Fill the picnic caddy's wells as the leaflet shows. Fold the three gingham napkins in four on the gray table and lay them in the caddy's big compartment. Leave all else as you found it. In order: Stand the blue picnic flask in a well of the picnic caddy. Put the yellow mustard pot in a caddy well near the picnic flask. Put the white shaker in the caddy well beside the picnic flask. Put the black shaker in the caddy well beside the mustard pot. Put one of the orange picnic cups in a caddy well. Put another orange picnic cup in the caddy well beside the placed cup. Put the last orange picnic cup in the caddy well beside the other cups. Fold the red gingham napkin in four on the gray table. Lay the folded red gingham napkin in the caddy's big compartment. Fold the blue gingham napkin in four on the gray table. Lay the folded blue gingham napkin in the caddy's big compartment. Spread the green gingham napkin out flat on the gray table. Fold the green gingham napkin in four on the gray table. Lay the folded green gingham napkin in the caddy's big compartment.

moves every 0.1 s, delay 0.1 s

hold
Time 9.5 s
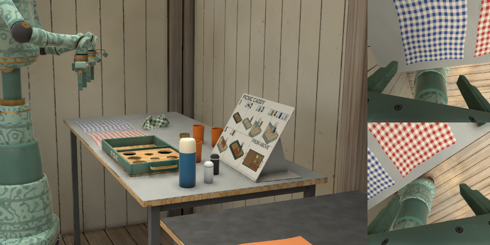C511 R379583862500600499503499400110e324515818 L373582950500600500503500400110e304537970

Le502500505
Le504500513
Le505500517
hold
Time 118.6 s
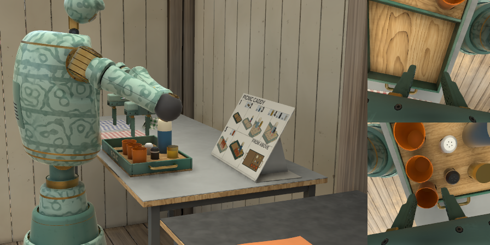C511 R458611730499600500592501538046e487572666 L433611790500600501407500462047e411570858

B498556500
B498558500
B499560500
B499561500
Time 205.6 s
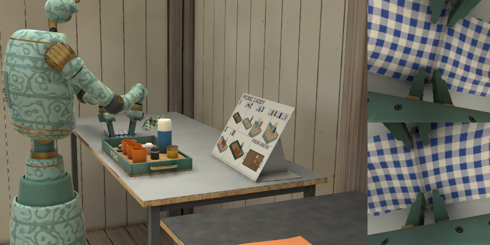C511 R434644882481598492462500593016e422593818 L413643875520598508537500407015e368599934

R500501499500500500495 L500501500500499500495
hold
hold
hold
R500501500500500500497 L500500500500500500497
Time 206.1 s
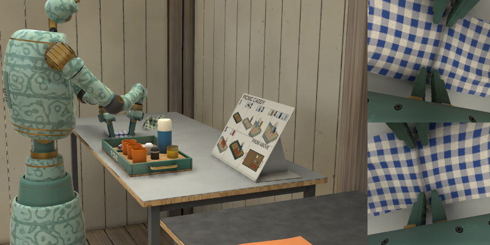C511 R434644882481598492462500593011e422594818 L413643875520598508538500408011e368599934

R500501500500500500504
R500501500500500500490
hold
hold
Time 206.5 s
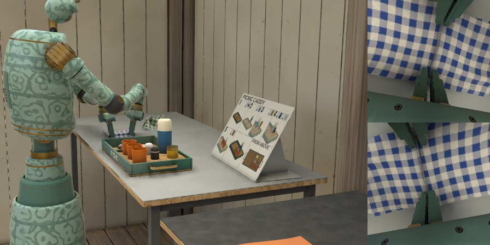C511 R434644882481598492462500593002e422594818 L413643875519598508538500408007e368599934

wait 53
R499499500 L499498500
R499496500 L499495500
R500491500 L500490501
R500486500 L500487501500501500495
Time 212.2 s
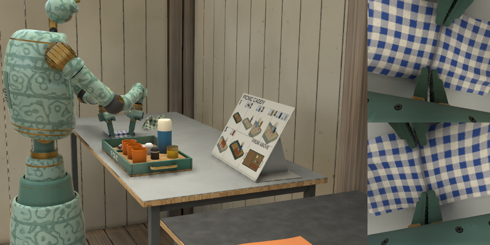C511 R434643882481598492462500593002e422593818 L412642875520598508538500408005e369599934

R499484501 L499484501
R499483501 L499483501e505495501
R499483501 L499484501
R499486501 L500486501
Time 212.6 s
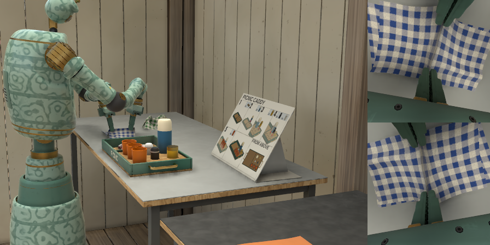C511 R434636883481598492462500593002e424591818 L412635875520598508537500407002e371597935

R499489501 L500488501
R500492500 L500492500
hold
hold
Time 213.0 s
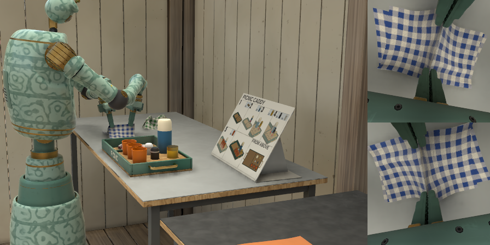C511 R434632883481598492462500593002e427588818 L412631876520598508537500407002e373594936

R499500500 L499500500
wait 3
R500501500 L500498500
R499503499 L500497500
R499506499 L500496500
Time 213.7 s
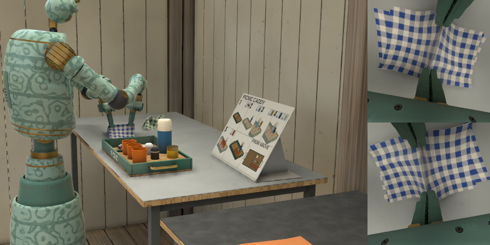C511 R434632883481598492462500593002e427588818 L412630876520598508537500407002e374594936

R498508498 L500496500
R498509498 L501495500
R498509498 L501495500
R499507499 L500496500
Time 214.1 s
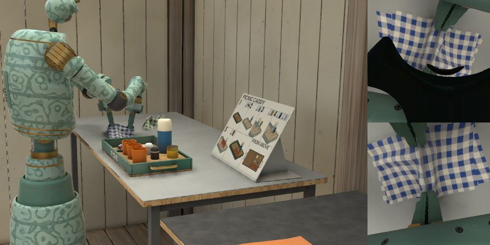C511 R433635882481598492462500593002e425590817 L412629876520598508537500407002e375593936

R499505500 L500497500
hold
hold
R500500499
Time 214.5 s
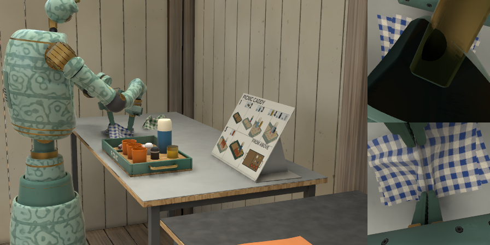C511 R432638882481598492462500593002e424591817 L413628876520598508537500407002e376592937

hold
R500500500500500500514
R500499500
R499499499500500500517 L499499500
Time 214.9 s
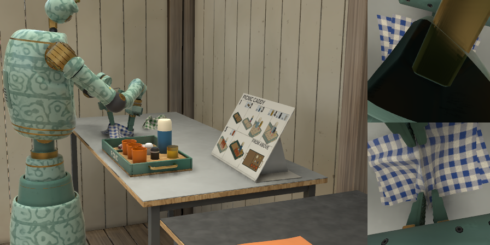C511 R433638882481598492462500593016e424591817 L413628876520598508537500407002e376592936

hold
R498499499500500500513
R498499499
R498501498500500500507e496504499
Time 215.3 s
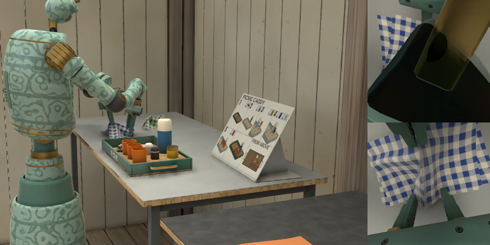C511 R432637882481598492462500593043e424591817 L413628876520598508537500407002e376592937

R498504498
R498505499
R498506499
R498507499
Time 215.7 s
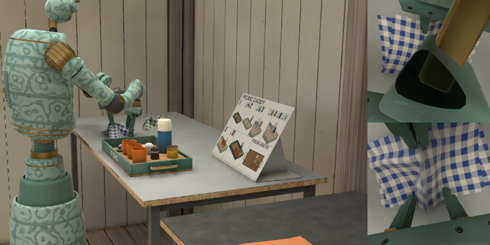C511 R432639881481598492462500593050e423593816 L413628876520598508537500407002e376592937

R498509499
R499509500
R499507500
R499505500
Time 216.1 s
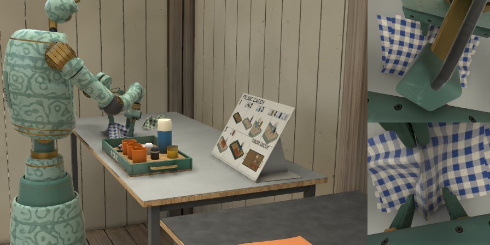C511 R431643881481598492462500593050e421595816 L413628876520598508537500407002e376592937

hold
hold
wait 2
R500501500
R500501500500500500503
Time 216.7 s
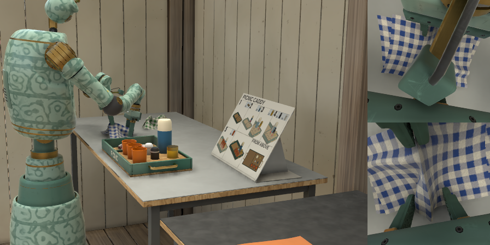C511 R431644881481598492462500593050e421595816 L413628876520598508537500407002e376592937

hold
R500501500500500500509
R499501500
R499501501500500500510
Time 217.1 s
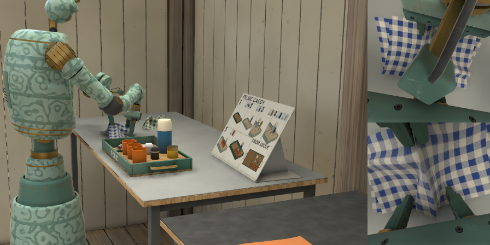C511 R431644881481598492462500592062e421595817 L413628876520598508537500407002e375592937

hold
R499501501500500500511
R499501502
R499501502500500500508
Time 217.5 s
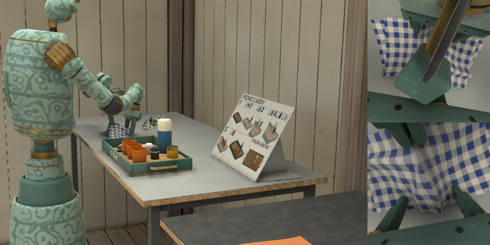C511 R431644882481598492462500592083e421595817 L413628876520598508537500407002e375592937

R498501501
R498501501500500500504
hold
hold
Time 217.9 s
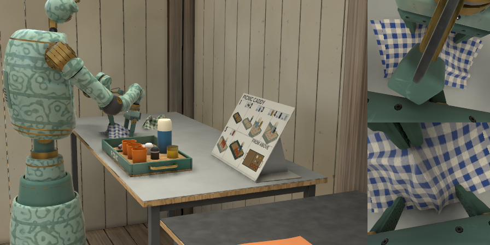C511 R430644882481598492462500592094e420595818 L413628876520598508537500407002e375592937

hold
R499501500500500500504
R499501501500500500512
R499501501
R499501502500501500504
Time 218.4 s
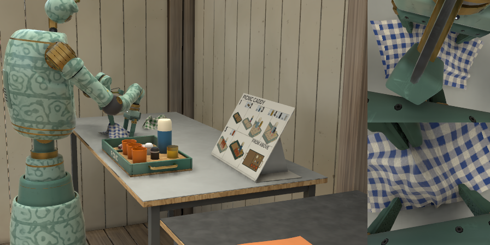C511 R430644882481598492462500592106e420595818 L413628876520598508537500407002e375592937

hold
R499501501
R499498501
R499495501
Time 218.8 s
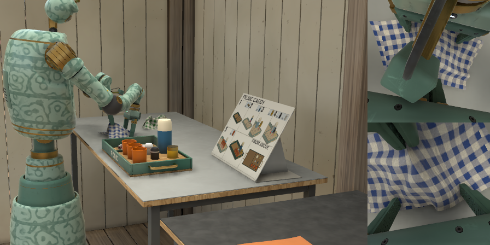C511 R430644883481598492462500593110e420594818 L413628876520598508537500407002e375592937

R499493500 L500498500
R499492499 L500497500
R500494499 L500496500
R500497499500500500493 L501495500
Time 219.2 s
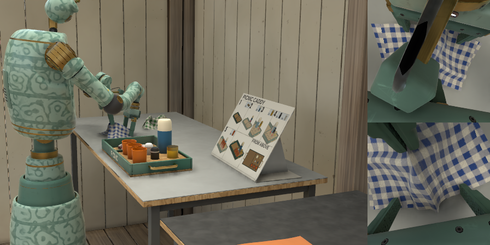C511 R430641883481598492462500593110e421594818 L413627876520598508537500407002e376591937

R499498499 L501494500
R498498499500500500494 L500493500
R498498498 L500493500
R499499498500500500495 L501493501
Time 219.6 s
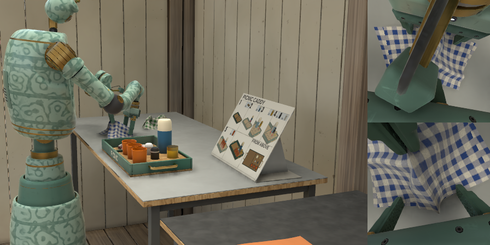C511 R429640883481598492462500593097e422594818 L413625876520598508537500407002e378589937

R499499498 L501493500
R499499498 L501494500
R499499498 L500496500e506491503
L500497500e506490504
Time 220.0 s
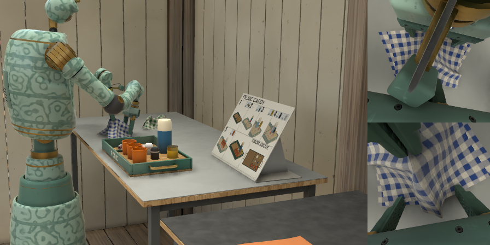C511 R429640882481598492462500593092e422594817 L414622876520598508537500407002e380587938

hold
hold
hold
hold
R499499501500500502495
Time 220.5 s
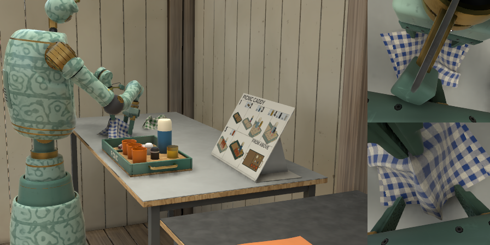C511 R429640882481598492462500593092e422594817 L414621876520598508537500407002e381584939

R498499501499500504488
R497499502498500506500
R497499503497500508493
R497499504496500509500
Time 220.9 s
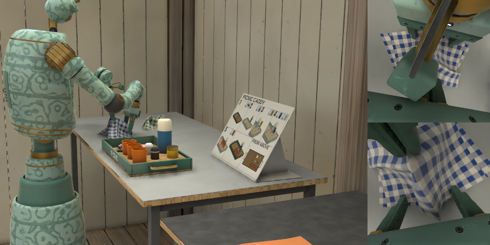C511 R428640882474596490462500593073e422593818 L414621876520598508537500407002e381584939

R498498503496499508497
R498498502497499507500
R498499502498500505500
hold
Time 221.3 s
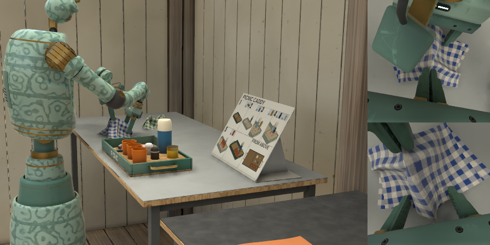C511 R427639884463592485462500592070e423589824 L414621876520598508537500407002e381584939

hold
hold
R500499500500500500486
hold
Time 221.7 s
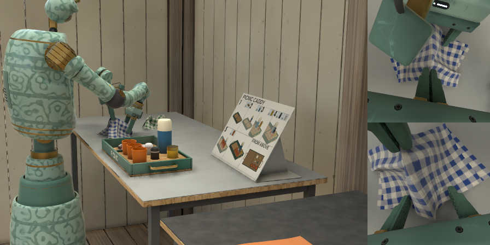C511 R427639884463591484462500592065e423588825 L414621876520598508537500407002e381584939

hold
hold
R499500500500500500488
hold
hold
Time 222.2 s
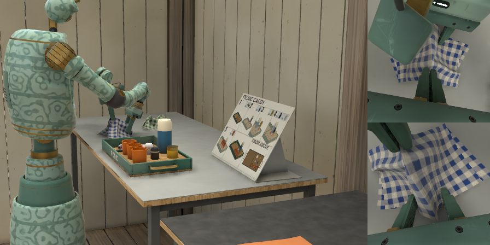C511 R427639884462591484462500592044e423588825 L414621876520598508537500407002e381584939

hold
R500499499501500500490
hold
R500500500500500500500
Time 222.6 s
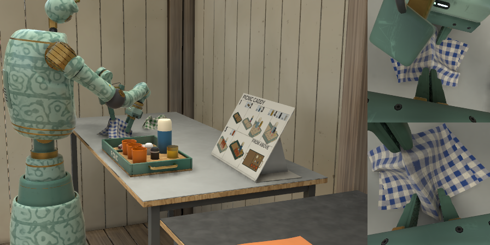C511 R427639884462591485462500592034e423588825 L414621876520598508537500407002e381584939

hold
R499499500500500500490
hold
hold
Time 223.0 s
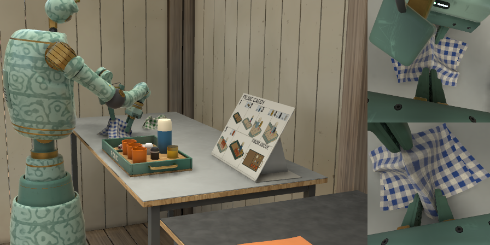C511 R427639884462591485462500592024e423588825 L414621876520598508537500407002e381584939

hold
R500500500500500500490
R500500500500500500490
hold
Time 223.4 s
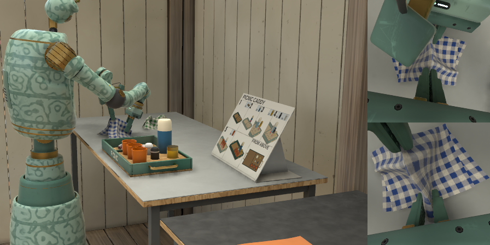C511 R427639884462591485462500592014e423588825 L414621876520598508537500407002e381584939

hold
R500500500500500500495
hold
hold
R499499500
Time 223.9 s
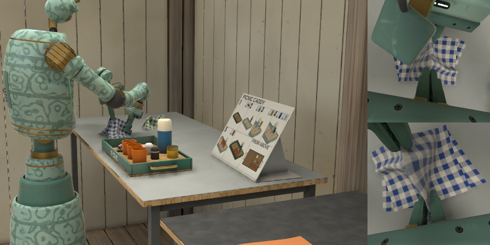C511 R427640884462591485462500592008e423588825 L414621876520598508537500407002e381584939

R499499500500500500495
hold
hold
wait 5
R501498500500500498500
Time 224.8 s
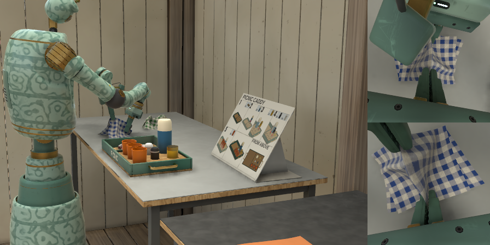C511 R427639884462591485462500592003e423588825 L414621876520598508537500407002e381584939

R502495500501500497500 L499499500
R504491501502500495500 L499498501
R505488502502500494500 L499497501
R506486503503500493500 L499497501
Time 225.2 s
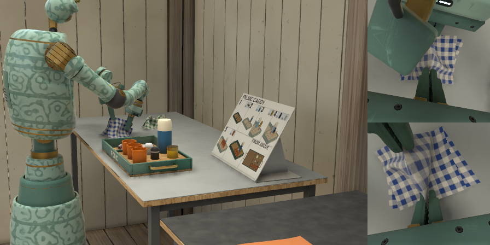C511 R429637884467594487462500592003e424588824 L414621876520598508537500407002e381584939

R507484503503500492500 L499497501
R507483503503500492500 L499496502
R506482503503500492500e505497496 L499496502
R505483502503500494500 L498496502500499501500
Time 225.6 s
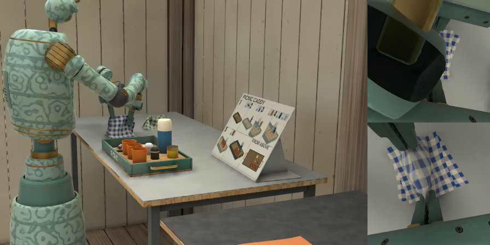C511 R431630886478597491462500592003e426586822 L413620877520598508537500407002e382583940

R503485502502500495500 L498495502
R502486502501500496500e510488499 L498494502
R500487503e511486500 L497494503e502491507
R499487505501500499500 L496492505e503487510
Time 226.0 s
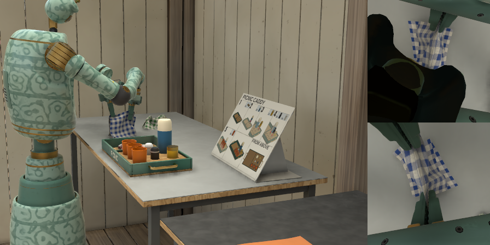C511 R433624887485599494462500592003e429584820 L413617878519598508538500408002e383580941

R499487507501500499500 L496491507e503485511
R498487508500500498500 L495490508e501486511
R497486509 L494490508
R497487510500500499500 L494490508
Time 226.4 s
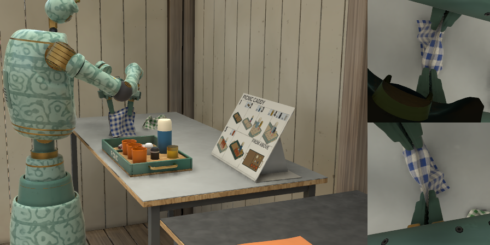C511 R432619890487599494462500592003e431580822 L412614882520598509538500408002e383575945

R497489509501500499500 L495490508
R498490508 L496491507
R498491507 L496492506
R499494506 L496494505
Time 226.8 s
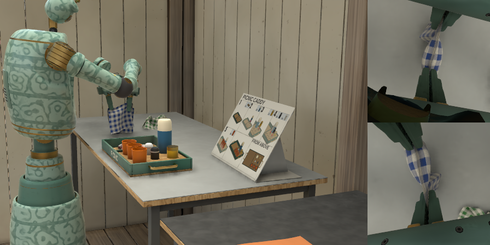C511 R430614893488599495462500592003e432576826 L410610885520598509538500408002e383570949

R499496504 L497496503
hold
hold
R501499500
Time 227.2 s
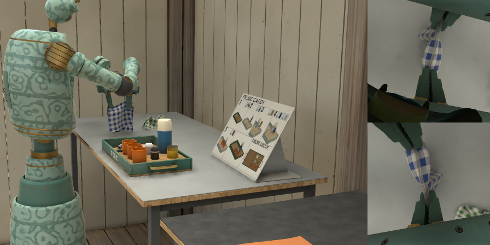C511 R430613895488599495462500592003e432574827 L410608887520598509538500408002e382568951

hold
R501499500500500499500
hold
hold
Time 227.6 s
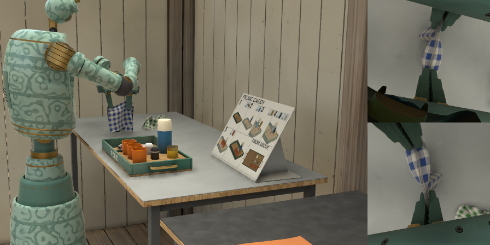C511 R430613895489599495462500592003e432574827 L410608887520598509538501408002e383568951

hold
hold
hold
hold
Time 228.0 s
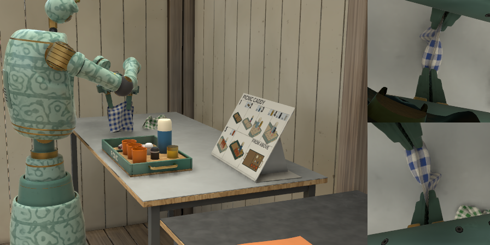C511 R430613895489599495462500592003e432574827 L410608887520598509538501408002e383568951

R502502497 L499503496
R503506494501500501500 L501506493500500501500
R505510490502501501500 L502510489502500501500
R506513487503501501500 L503514486503500502500
